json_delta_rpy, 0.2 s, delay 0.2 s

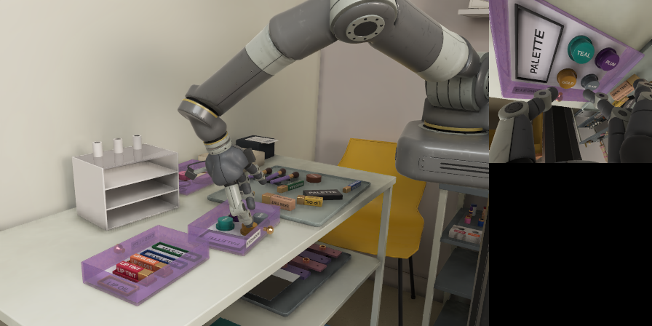R 486 151 66, -27 -32 -91, 30 -92 24, 46, tips 0 -35 176, 30 114 165, 0 34 178, -30 115 165. Base. Camera 91 1086 460, 38 -88 -26, -92 -40 1

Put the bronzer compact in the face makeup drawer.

{"arm": {"position": {"x": -2.3, "y": -49.2, "z": 10.1}, "rotation": {"roll": -1.5, "pitch": -4.6, "yaw": -10.9}, "grip": 0.38, "ring": {"ring_x": 0.0, "ring_y": 1.1, "ring_z": -0.5}}}
